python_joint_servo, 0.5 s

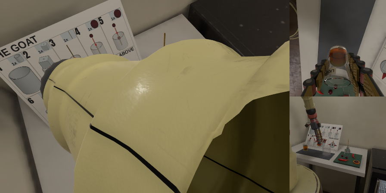R joints -38 12 44 75 -20 53 112, 542 297 123, 13 -25 -96, 88 48 -1, 45. Torso joints 258. Camera 366 274 610, 41 -3 -91, -21 -97 -7
arm.servo_j([-0.656, 0.209, 0.768, 1.313, -0.353, 0.927, 1.949])
arm.gripper.move(0.045)
torso.move(0.258)

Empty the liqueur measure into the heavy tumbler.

arm.servo_j([-0.516, 0.192, 0.758, 1.341, -0.008, 0.851, 1.587])
arm.gripper.move(0.037)
